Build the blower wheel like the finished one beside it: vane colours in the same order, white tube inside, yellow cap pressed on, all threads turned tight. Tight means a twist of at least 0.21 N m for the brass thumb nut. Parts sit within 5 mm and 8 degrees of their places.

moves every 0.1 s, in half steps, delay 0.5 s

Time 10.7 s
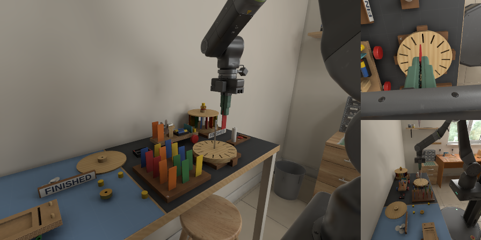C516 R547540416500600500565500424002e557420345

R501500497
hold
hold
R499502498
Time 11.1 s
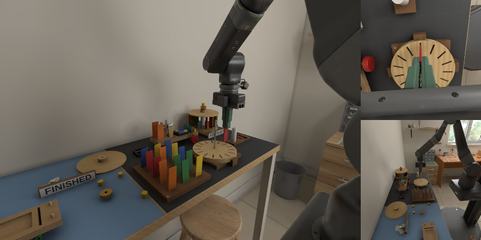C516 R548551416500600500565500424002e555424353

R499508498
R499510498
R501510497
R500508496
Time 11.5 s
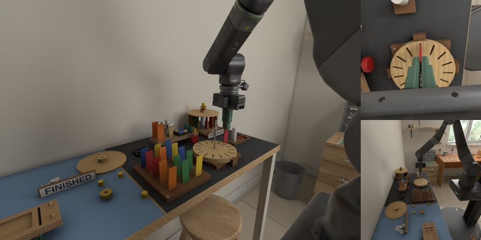C516 R548552416500600500565500424002e555424353

R501506497
hold
hold
hold
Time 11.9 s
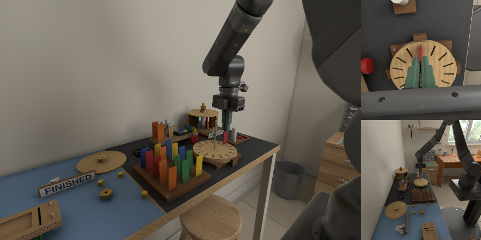C516 R548553416500600500565500424002e555425354

hold
hold
R498498496
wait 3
R501506497
R501512497500500500511
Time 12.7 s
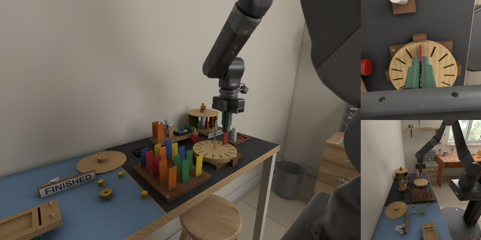C516 R548555416500600500565500424002e554426355

hold
hold
hold
R501496497
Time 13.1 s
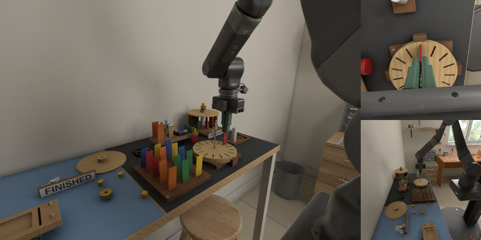C516 R547555415500600500565500424002e554426355

R501484497
R501466497
R501436497
R495416496
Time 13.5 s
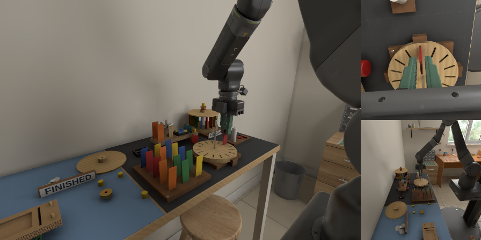C516 R547556415500600500565500424013e554427356

R472420481
R443442465500500500503
R419474450
R407500440
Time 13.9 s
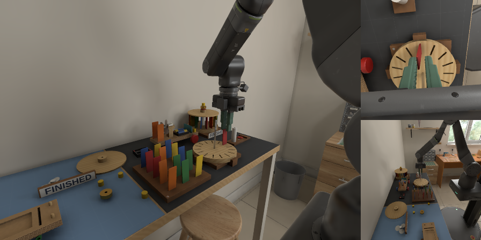C516 R548552415500600500565500424013e555425354

R401512437
R401514437
R401512437
R401512437
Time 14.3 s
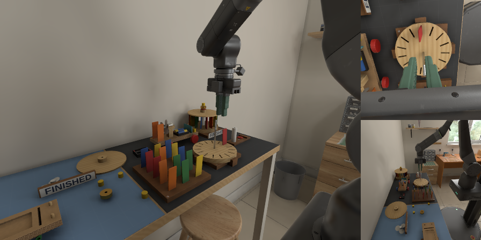C516 R539537410500600500565500424013e556419343

R401512437
R405516439499500503503
R419532450
R442548463
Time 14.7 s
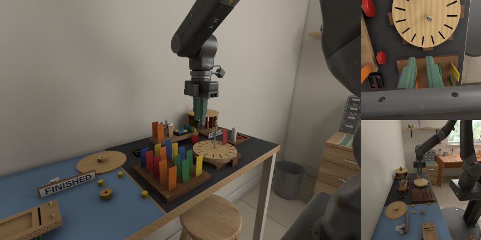C516 R518539397501600500565500424016e548418336

R469548480
R491538491
R501520497
hold
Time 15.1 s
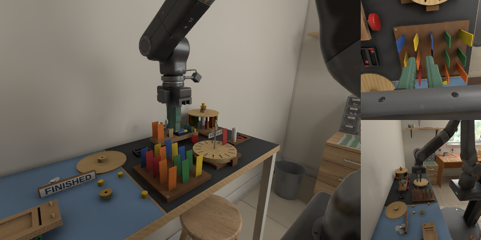C516 R497543384500600500565500424016e539419331

hold
hold
hold
R503498501
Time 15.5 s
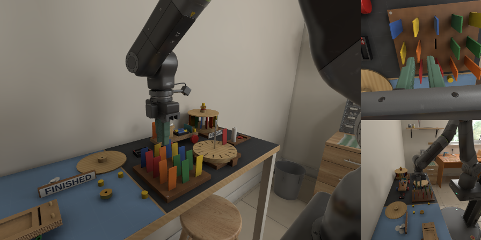C516 R491552380500600500564500424019e530424333

hold
R503500501
hold
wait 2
R502512499
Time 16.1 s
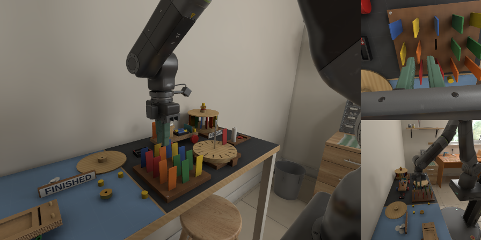C516 R491552380500600500565500424019e530424333

R502526499
R499534498
R499530498500500500481
R502518499
hold
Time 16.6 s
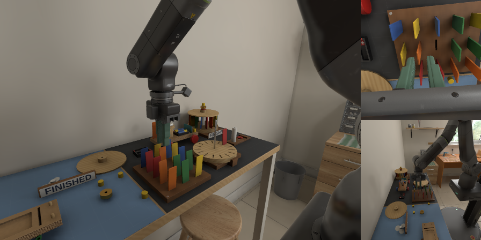C516 R491553381500600500565500424019e530424333

R502500499
hold
hold
R502496499
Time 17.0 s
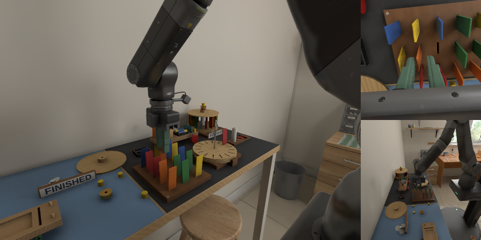C516 R491559381500600500565500424019e526427336

R502482499
R502460499
R502424499500494500500
R505398502500488500500
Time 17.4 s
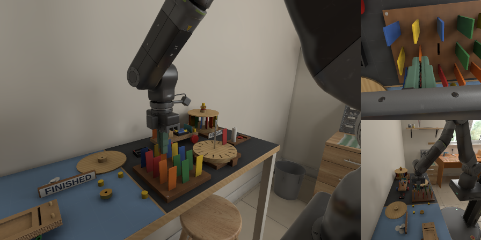C516 R491560381500600500565500424002e526428336

R529400521500484500500
R557422547500482500500
R578454570500482500500
R591482583501482497500
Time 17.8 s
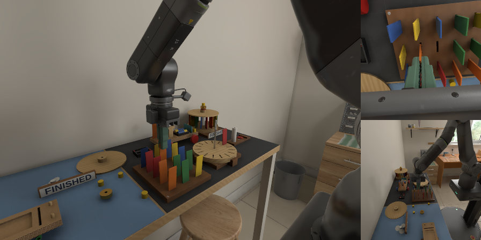C516 R491554381500600500565500424002e528426334

R598496586501484497500
R599498585500484500500
R603496584500484500500
R605498578502484499500
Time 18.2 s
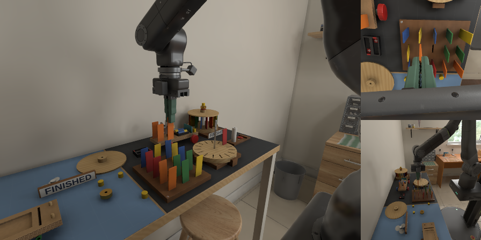C516 R499535388499600500574500433002e540418329

R608510563502482499500
R601528546502482499500
R567556524502484499500
R526578507501488497500
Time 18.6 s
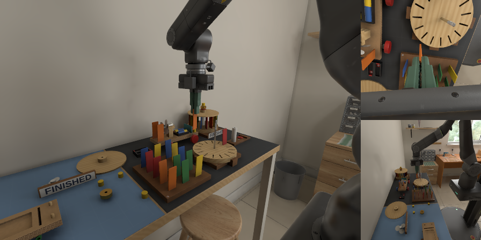C516 R520534406499600499582500442002e548419337

R502570499
R498548496
R500522496501500502500
R501506497
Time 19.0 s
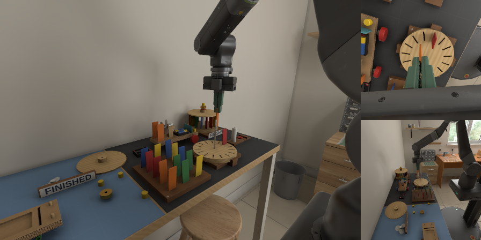C516 R541538419499600500588501453002e555421347

hold
hold
hold
hold
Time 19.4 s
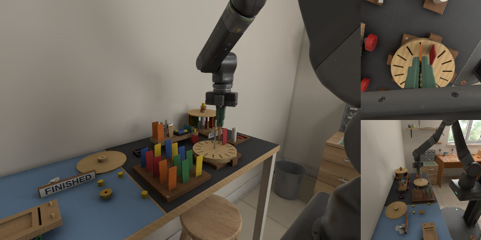C516 R542551419501600500590499457002e553426355

R498498496
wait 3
R501504497
R501510497
R501512497
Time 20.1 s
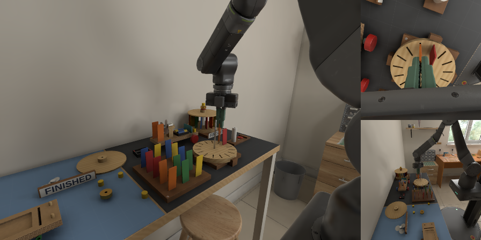C516 R542551419500600500590500457002e553426355

R501510497
R501508497
R501506497
hold
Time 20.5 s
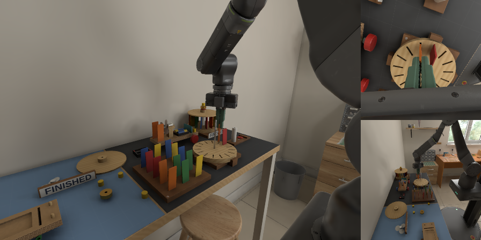C516 R542552419500600500590500457002e552426356

hold
hold
R499506498
R499510498500500500511
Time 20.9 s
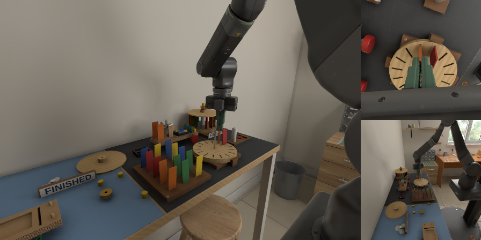C516 R542554419500600500590500457002e552427357

R501508497
hold
hold
hold
hold
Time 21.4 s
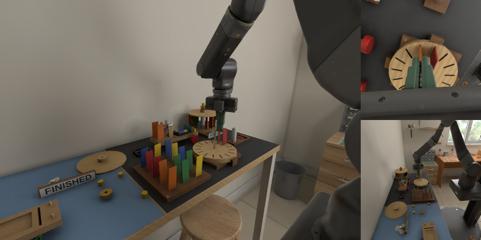C516 R542556419500600500590500457002e552428358

R499496498
R499484498
R499466498
R501438497502506499500
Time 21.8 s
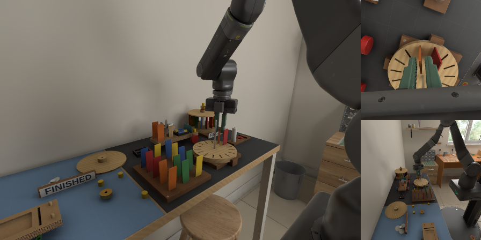C516 R542556419500600500590500457013e551428358

R497416495500512500500
R475420479500516500500
R449442464500518500503
R425476444500520500500
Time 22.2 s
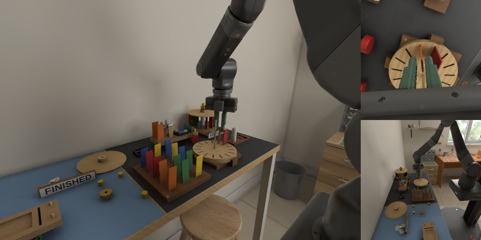C516 R542554419500600500590500457013e551428357

R414504435500520500500
R407516431500518500500
R406516430500518500500
R408514429500518500500
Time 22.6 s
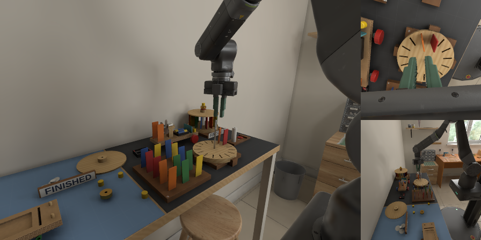C516 R539539416500600500586500449013e554422348

R412518431499518503500
R425536444499518503503
R447552460498516501500
R473550478500512500500
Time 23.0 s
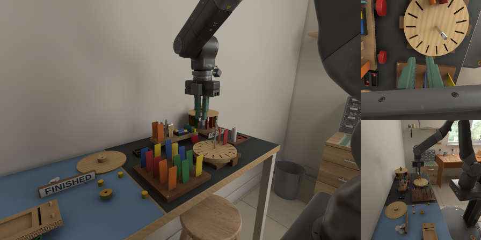C516 R520539403501600500578500437016e548419340

R491536491501508502500
R501516497
hold
hold
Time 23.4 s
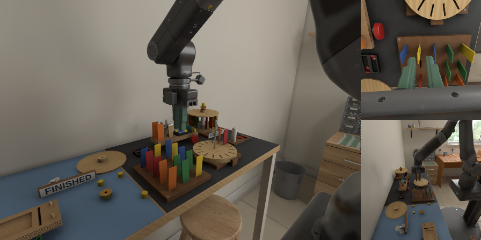C516 R502546390501600500568500427016e539421335

R502500499
hold
hold
hold
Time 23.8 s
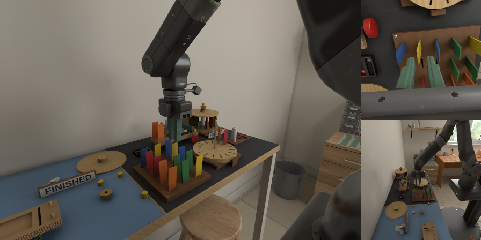C516 R500552388500600500565500424019e534424337

hold
hold
R503498501
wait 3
R501514497
R501528497
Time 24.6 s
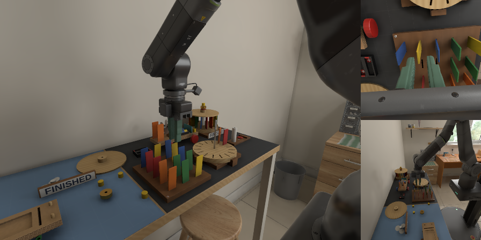C516 R500552388500600500565500424019e534424337

R502534499
R502530499500500500481
R502520499
hold
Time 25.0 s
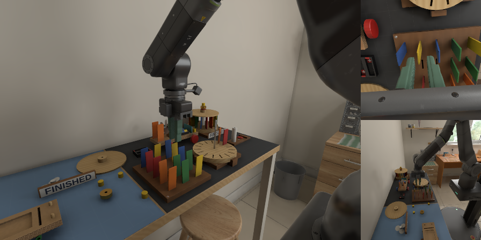C516 R500553388500600500565500424019e534424337

hold
hold
hold
R502496499
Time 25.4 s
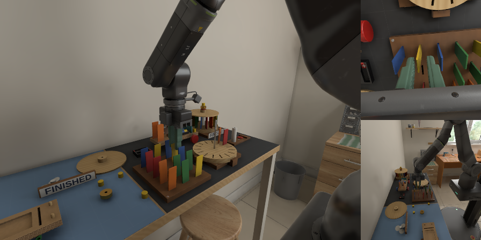C516 R500560388500600500565500424019e530427340

R502480499
R501460497500498500500
R501428497500486500500
R505402502500474500500
R526400520500464500500
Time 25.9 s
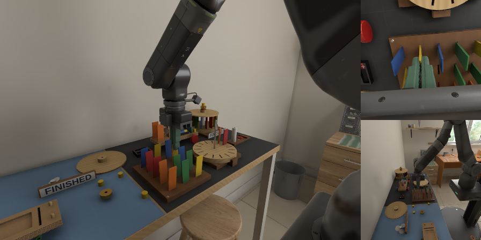C516 R500560388500600500565500424002e530427341

R550418544500456500500
R573452565499456498500
R589482579499460498500
R597496585500462500500
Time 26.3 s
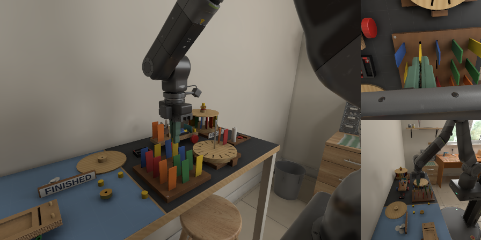C516 R500552388500600500568500427002e534423337

R597498585500462500500
R592512580502458499500
R582532570502456499500
R549556542502464499500
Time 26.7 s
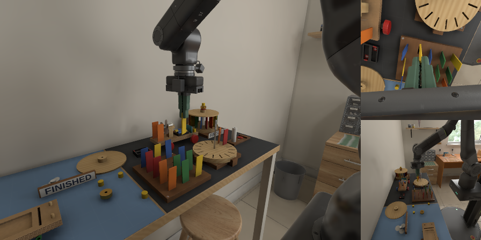C516 R510534397500600500587500450002e545418334

R517572516502476499500
R502566499502486499500
R500546496
R500524496
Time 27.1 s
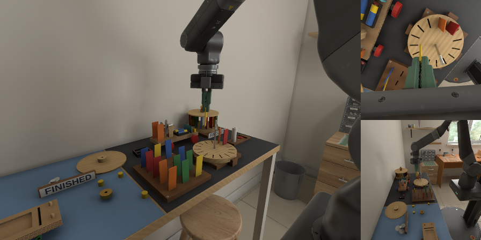C516 R530535415499600499597500477002e551421344

hold
hold
hold
hold
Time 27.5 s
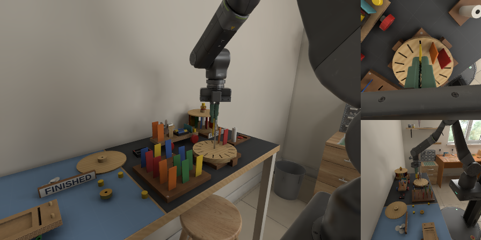C516 R536548421500600500600500497002e550426355

hold
R499498498
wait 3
R501504497
R501510497
R501512497
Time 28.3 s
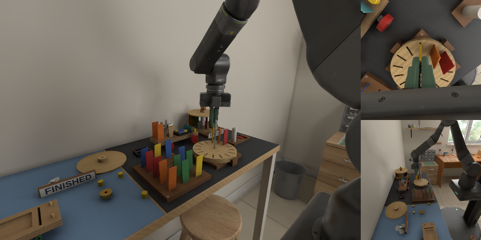C516 R536551421500600500600500497002e549428356

R499510498
R499506498
R501504497
R501502497
hold
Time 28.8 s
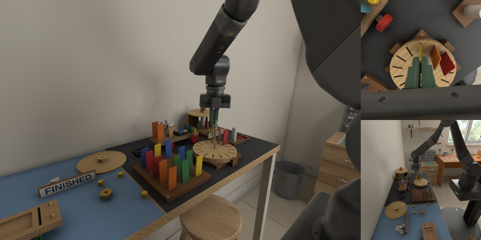C516 R536553421500600500600500497002e549428357

hold
R501506497
R501510497500500500511
R501508497
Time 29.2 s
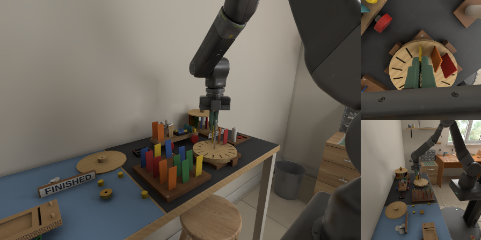C516 R536555421500600500600500497002e549429358

hold
hold
R499496498
R499484498
R500466500500502500500
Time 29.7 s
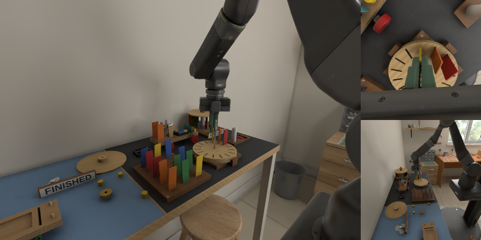C516 R536556421500600500600500497002e548430358

R502438499500510500500
R499416494500522500500
R486422469500532500500
R470442443500538500503
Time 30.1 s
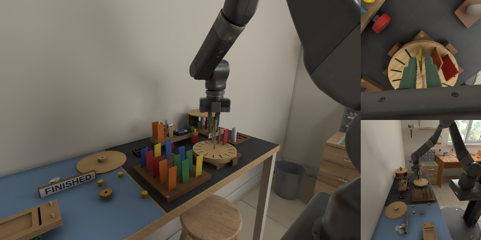C516 R536556421500600500600500497013e548430358

R457476419500540500500
R449502403500538500500
R447514395500536500500
R447516395500536500504
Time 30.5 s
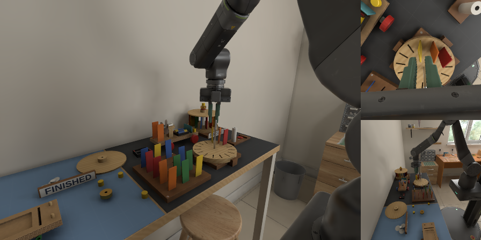C516 R536544420500600500599500489013e551425352

R447516395500536500500
R448518401498536501500
R459536418498536501500
R471552441498534501500
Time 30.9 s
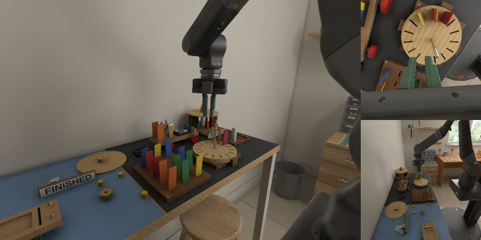C516 R527538405500600500592500462013e551418339

R484550470498526501500
R494536489501516502500
R501518497
R502504499500502500500
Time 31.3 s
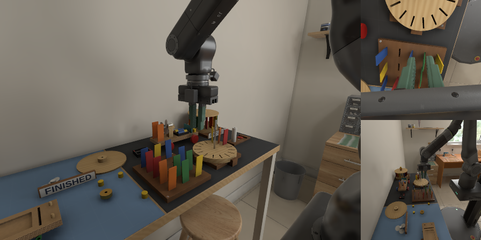C516 R516542382501600501579500438017e548415328

hold
hold
hold
hold
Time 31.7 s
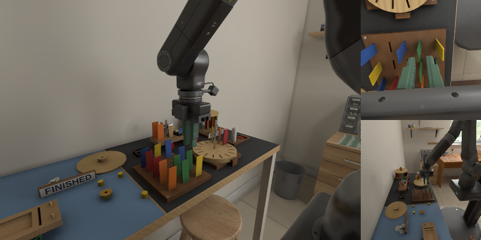C516 R511552374500600500565500424017e541418329

hold
R503500501
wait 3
R502512499
R502528499
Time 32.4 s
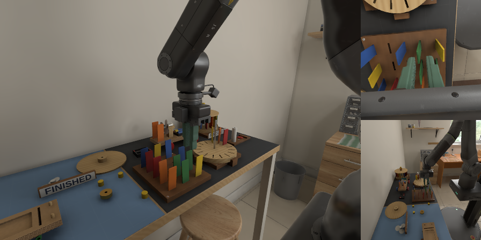C516 R512552374501600500565500424017e540418329

R500534500
R499532498500500500483
R501520497
hold
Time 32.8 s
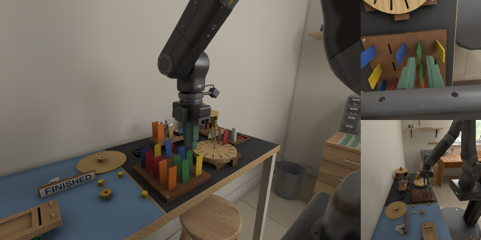C516 R512553375500600500565500424017e540418329

hold
hold
R502498499
R502496499
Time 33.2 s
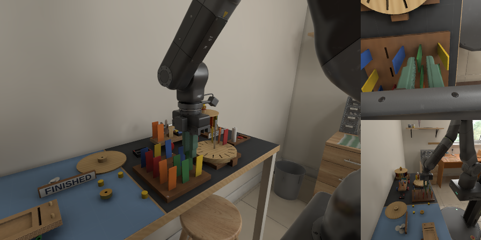C516 R512560375501600500565500424017e536421333

R502480499
R502460499500496500500
R502428499500480500500
R504404503500460500500
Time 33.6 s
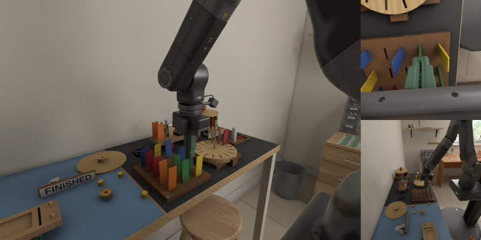C516 R512560375501600500565500424002e535422334

R513402529500444500500
R525418559500436500500
R537452591500436500500
R545482612500438500500
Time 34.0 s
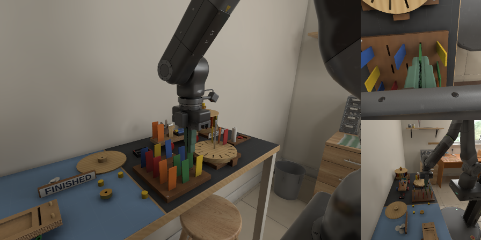C516 R512554375501600500567500426002e538420331

R550496621499440498500
R549500619502440499500
R545514612502438499500
R541532598502438499500
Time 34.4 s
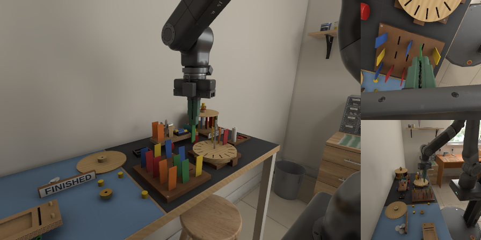C516 R515535383500600500591501460002e550414324

R525556559502448499500
R510572519502462499500
R501566497502478499500
R498546496
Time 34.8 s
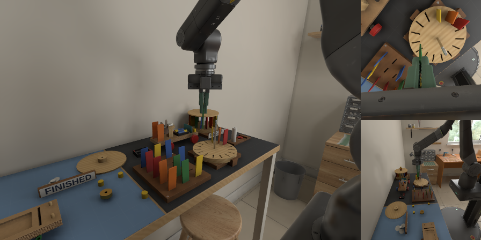C516 R525534409500600500600500504002e551418338

R499522498
hold
R501500497
hold
